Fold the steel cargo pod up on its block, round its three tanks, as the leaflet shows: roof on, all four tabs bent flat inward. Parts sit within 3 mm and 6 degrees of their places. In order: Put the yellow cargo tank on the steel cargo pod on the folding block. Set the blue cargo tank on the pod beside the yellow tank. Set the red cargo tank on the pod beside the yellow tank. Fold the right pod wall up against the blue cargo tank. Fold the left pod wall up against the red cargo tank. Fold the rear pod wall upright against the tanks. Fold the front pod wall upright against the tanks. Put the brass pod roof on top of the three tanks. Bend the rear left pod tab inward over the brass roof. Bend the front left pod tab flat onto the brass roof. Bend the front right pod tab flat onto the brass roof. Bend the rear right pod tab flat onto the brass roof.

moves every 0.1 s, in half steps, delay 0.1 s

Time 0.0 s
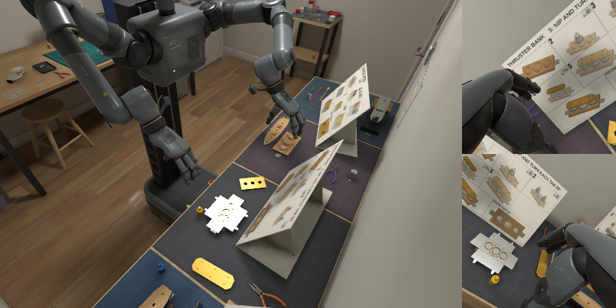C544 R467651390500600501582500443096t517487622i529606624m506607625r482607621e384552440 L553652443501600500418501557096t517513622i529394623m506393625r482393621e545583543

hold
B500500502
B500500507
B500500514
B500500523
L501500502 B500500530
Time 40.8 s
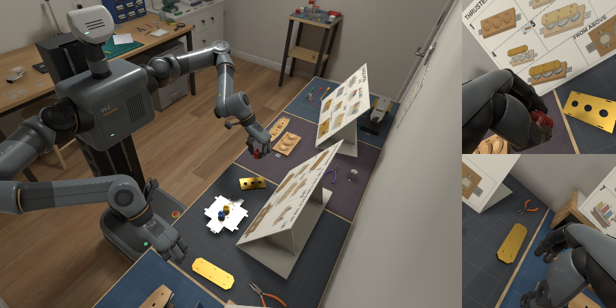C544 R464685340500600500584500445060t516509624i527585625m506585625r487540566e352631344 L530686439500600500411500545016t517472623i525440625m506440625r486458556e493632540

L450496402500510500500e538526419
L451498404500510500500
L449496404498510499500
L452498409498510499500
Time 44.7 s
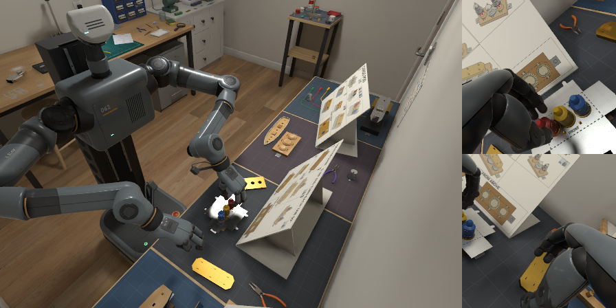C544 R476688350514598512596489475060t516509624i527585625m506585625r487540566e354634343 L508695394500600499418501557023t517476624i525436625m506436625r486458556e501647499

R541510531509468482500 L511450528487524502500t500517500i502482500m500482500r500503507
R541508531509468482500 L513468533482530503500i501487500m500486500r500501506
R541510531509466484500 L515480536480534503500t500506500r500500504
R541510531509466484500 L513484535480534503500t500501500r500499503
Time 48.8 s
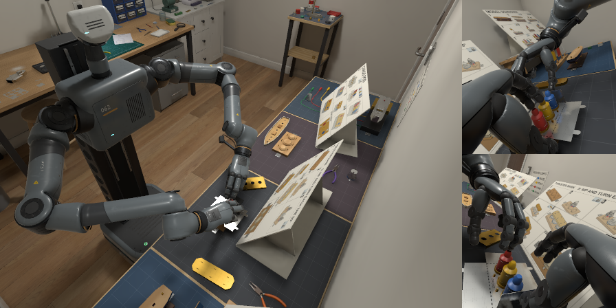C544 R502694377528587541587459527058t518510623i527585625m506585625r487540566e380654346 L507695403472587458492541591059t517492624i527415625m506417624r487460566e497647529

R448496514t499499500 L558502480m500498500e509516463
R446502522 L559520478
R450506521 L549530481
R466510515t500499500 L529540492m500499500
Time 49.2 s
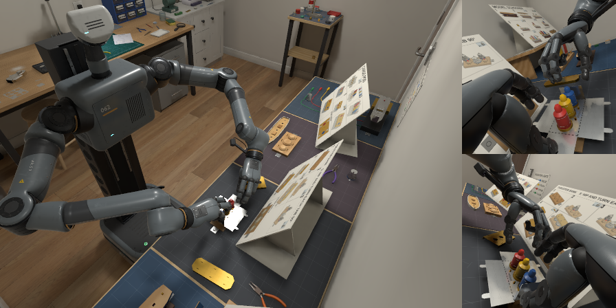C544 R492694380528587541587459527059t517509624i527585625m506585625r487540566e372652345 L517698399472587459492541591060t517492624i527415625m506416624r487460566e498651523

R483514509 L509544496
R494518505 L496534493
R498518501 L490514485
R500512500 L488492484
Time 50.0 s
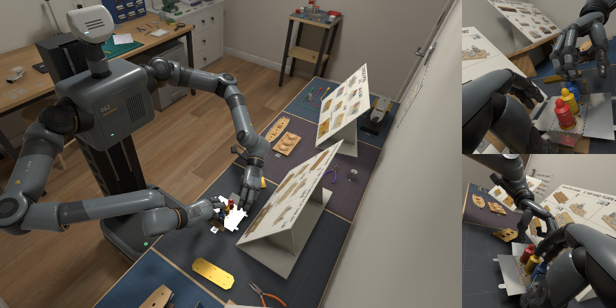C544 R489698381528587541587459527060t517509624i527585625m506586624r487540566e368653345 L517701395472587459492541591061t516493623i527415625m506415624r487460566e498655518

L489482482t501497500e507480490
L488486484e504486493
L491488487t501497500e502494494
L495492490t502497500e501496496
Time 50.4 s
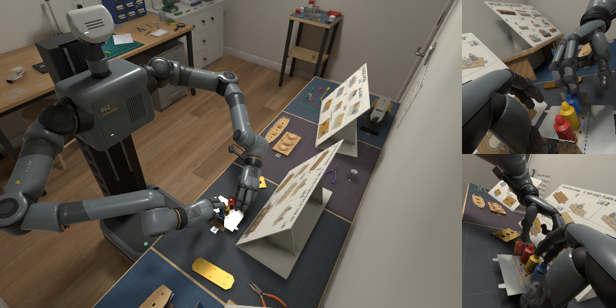C544 R489698381528586541587459527060t517509624i527585625m506586624r487540566e368653345 L514697391472587459492541591060t516492623i527415625m506415624r487460566e499652516

Rm500498501 Le501498498
hold
hold
Rm500497500
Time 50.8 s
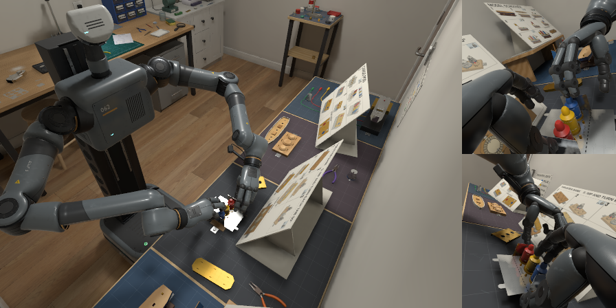C544 R489697381528586541587458527060t517509624i527585625m506586625r487540566e368653345 L514696390472587459492541591059t517491623i527415625m506415624r487460566e500652515

L501498502
L508488509502498501500
L514476517506496502500t500499501
Rm500498500 L513480512516494503500t499501500
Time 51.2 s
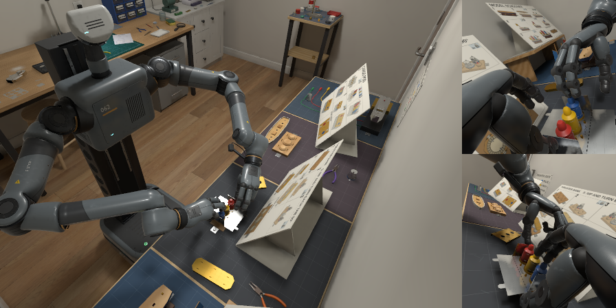C544 R489697381528586541587458527060t517509624i527585625m506585625r487540566e368653345 L515695392472587459491540591058t518490623i527415625m506415624r487460566e500651516

L510492503526492503500t499502500
L508500494530488505500
L508502494532488503500e509452469
L508506494532488503500e507462462
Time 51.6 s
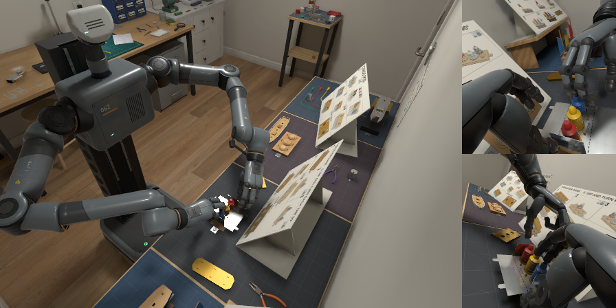C544 R489697381528586541587458527060t517509624i527585625m506585624r487540566e368653345 L517693393472592474483522596060t517491624i527415625m506415624r487460566e501643514

L509506492532488503500e505474456
L507508492532488503500e503476455
L505508491532486503500
Rm500499501 L507508492532486503500
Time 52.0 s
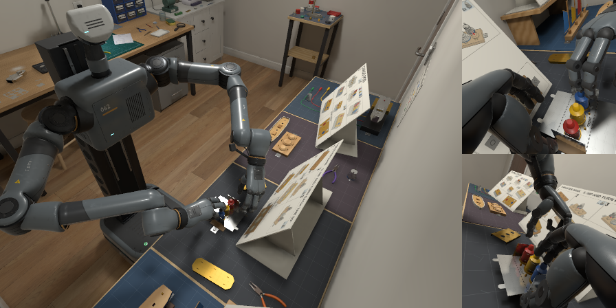C544 R489697381529586541587458527060t517509624i527585625m506585624r487540566e368652345 L519695392471595494474498597060t517491624i527415625m506415624r487460566e502636505

L507508490532488503500
L507508490530488503500
L507508492530490503500
L506508493525492501500
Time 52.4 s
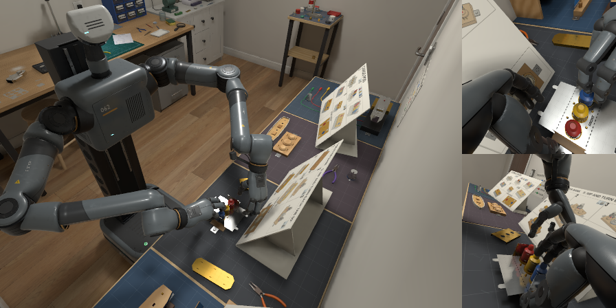C544 R489697381528586541587458527060t517509624i527585625m506585625r487540566e367653345 L520696391468594514465475590060t517491624i527415625m506415624r487460566e502633493

Rm500498500 L504506495516494501500
L502502499508496500500
hold
hold
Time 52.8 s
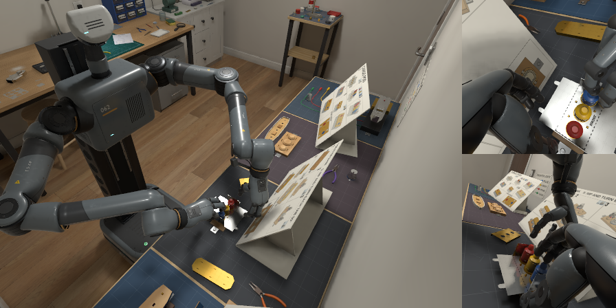C544 R489697381528586541587458527060t517509624i527585625m506585625r487540566e367653345 L521697390466591522462465586060t517491624i527415625m506415624r487460566e500632486

hold
L501520498
L501538498
L498544499502500501500
L495536503
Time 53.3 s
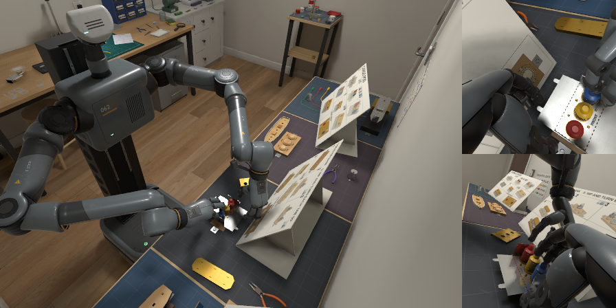C544 R489697381528586541587458527060t517509624i527585625m506585625r487540566e368653345 L520701390466591522462465586060t517491624i527415625m506415624r487460566e500634485

L490518507
L486498511
L485482510
L485476510i500503499e505478518
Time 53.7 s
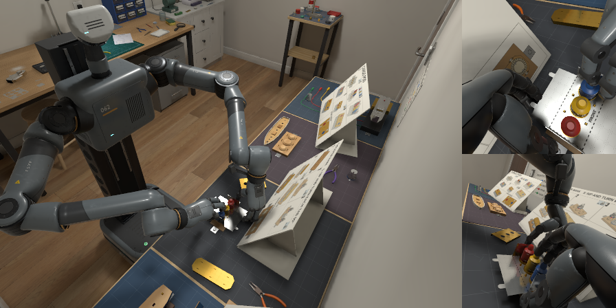C544 R489697381528586541587458527060t517509624i527585625m506585625r487540566e368653345 L519705392466591523462465585061t517491624i527413625m506415624r487460566e500636487

L483474509
L483478509i500504500
L485482510i500504500
L485486510
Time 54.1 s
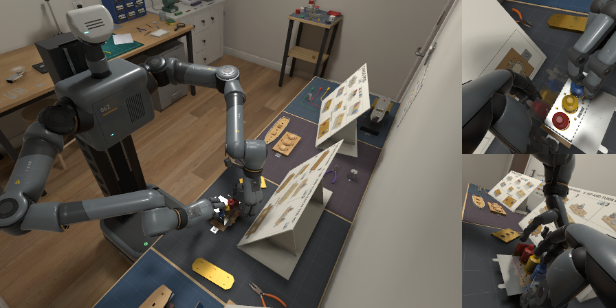C544 R489697381528586541587458527060t517509624i527585625m506585625r487540566e368653345 L515700394466591523462465585061t517492624i527414624m506415624r487460566e501631491

L485490510
L485494510i500504500
hold
hold
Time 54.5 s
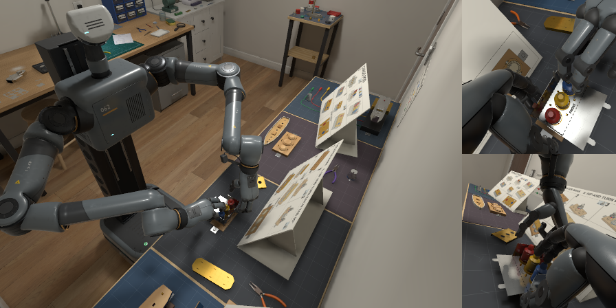C544 R489697381528586541587458527060t517509624i527585625m506585625r487540566e368653345 L512698396466591523462465585060t517492624i527414624m506415624r487460566e502630494

hold
L510484493t500503500i500502501m500497500
Rm500499500 L521468485498498499500t500508500i500495501m500491500
L516460488494492492500t500513500i501489501m500486500
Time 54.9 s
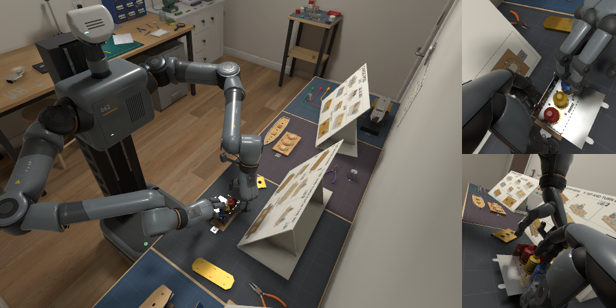C544 R489697381528586541587458527060t517509624i527585625m506585625r487540566e368653345 L513697395466591523462465585060t517492624i527415625m506415624r487460566e502630493

L502464499488486484500t500516499i502482499m500483500
Rm500498500 L492474506483480478500t500514498i502485498m500486500
L487488509480478477500
L483498508480478477500i500496499e500486548
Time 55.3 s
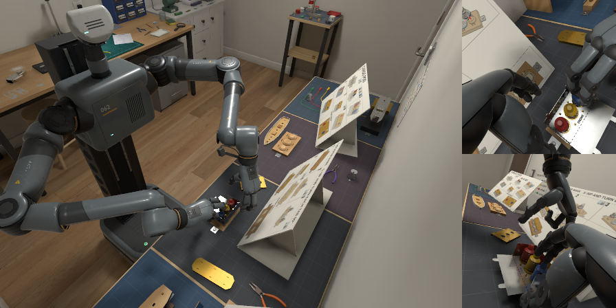C544 R489698381528586541587458527060t517509624i527585625m506585624r487540566e368653345 L514689394474596512450476583095t517509623i529398625m506396625r487460566e502626498

L481502509480478477500e499494537
L481502507480478477500e501512534
L481502509480476477500
L483504509480476475500
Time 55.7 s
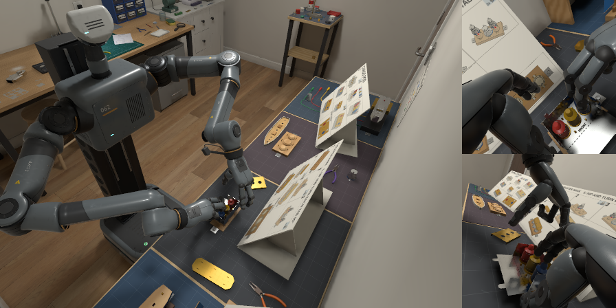C544 R489698381528586542587458527060t517509624i527585625m506585624r487540566e368653345 L511689395491599494435499576096t517513622i529394623m506393625r487460566e502625507

L483504508480478475500
L482506505480476475500
L482506505480476477500
Rm500498501 L481506507480476477500
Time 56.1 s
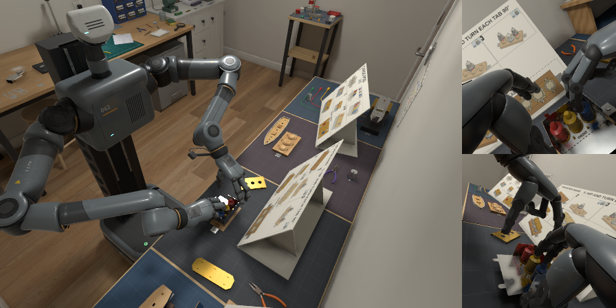C544 R489698381528586541587459527060t517509624i527585625m506585624r487540566e368653345 L507689396511597479425522562096t517513622i529394623m506393625r487460566e502632510

L483506508480476475500
L484506506480476475500e498536470
L484506504480476475500
L484506506482476476500
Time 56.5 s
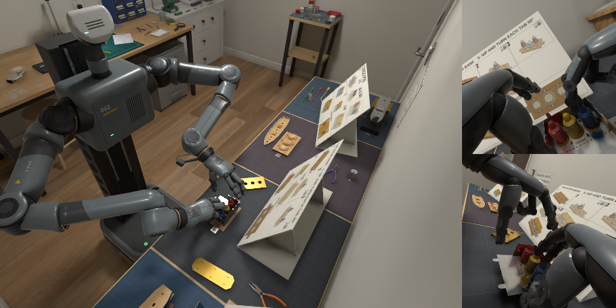C544 R489697381528586541587458527060t517509624i527585625m506585625r487540566e368653345 L504690397533589468421544543096t517513622i529394623m506393625r487460566e502640506

L482508505482478476500
Rm500498500 L486508504485482481500
L491504502489486486500
L496502501494492492500
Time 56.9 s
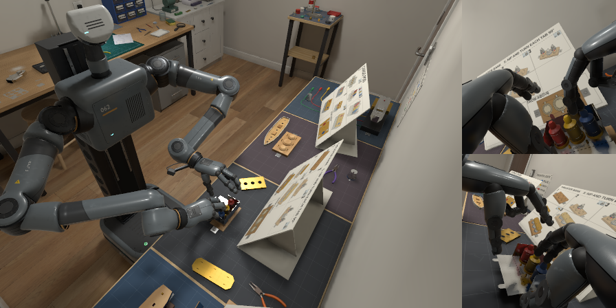C544 R489697381529586541587458527060t517509624i527585625m506585625r487540566e368653345 L501690398552577463425562524096t517513622i529394623m506393625r487460566e501649499

hold
L502502501
hold
hold
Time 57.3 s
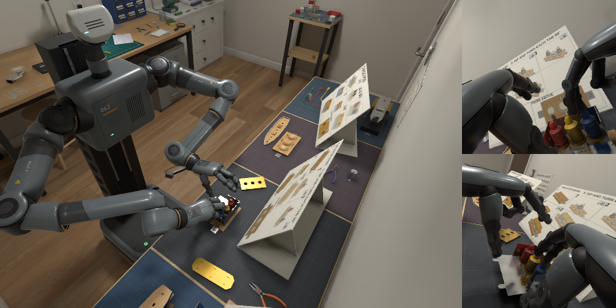C544 R489697381528586541587458527060t517509624i527585625m506585625r487540566e368653345 L500691399556574463427565520096t517513622i529394623m506393625r487460566e500651497

hold
hold
hold
hold
hold
hold
hold
hold
Rm500499500
hold
hold
Rm500498500
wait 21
L501520498e498504493
L502540499e496512493
L503548497e495516490
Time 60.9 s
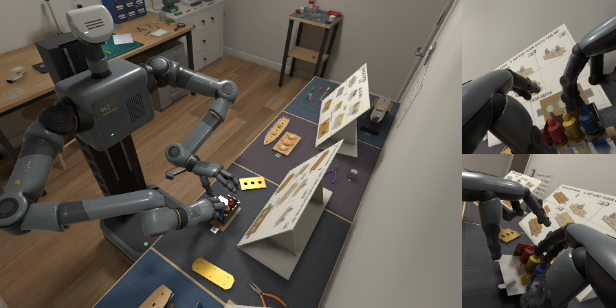C544 R489697381528586541587458527060t517509624i527585625m506585624r487540566e368653345 L500693398556574463427565520096t517513622i529394623m506393625r487460566e500651496

L506544495
L511524491
L518500489
L518482489
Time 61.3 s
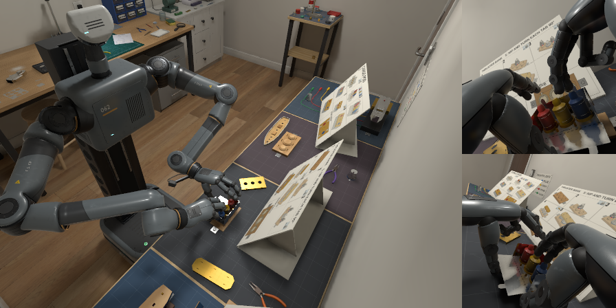C544 R489697381528586541587458527060t517509624i527585625m506585624r487540566e368653345 L502700397556574463427565520096t517513622i529394623m506393625r487460566e499654495

L515474490
L517472491t501495502
L520476489t501494502
L520480487t502493503
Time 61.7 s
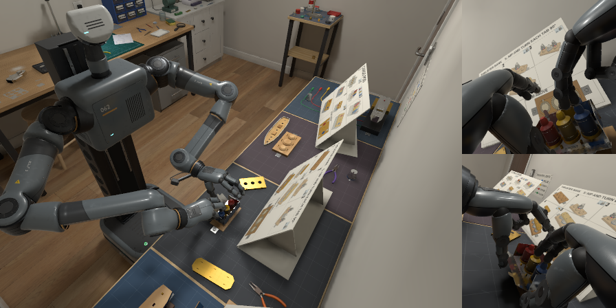C544 R489697381528586541587458527060t517509624i527585625m506585624r487540566e368653345 L505695395555575463426565520096t516517620i529394623m506393625r487460566e500652495

L519484487
L518490489t501495502e502488494
L517494491
L510498493
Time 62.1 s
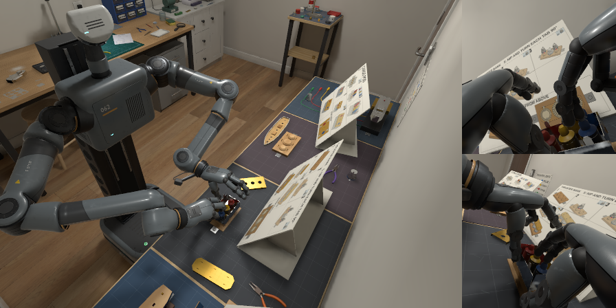C544 R489697381528586541587458527060t517509624i527585625m506585624r487540566e368653345 L509692392555575463426565520096t517514622i529394623m506393625r487460566e500650495

hold
hold
R499482498 L490486507t501495502i500502501m500503500
R495460494499504504500 L480468517501500498500t501497501i500504501m500505500
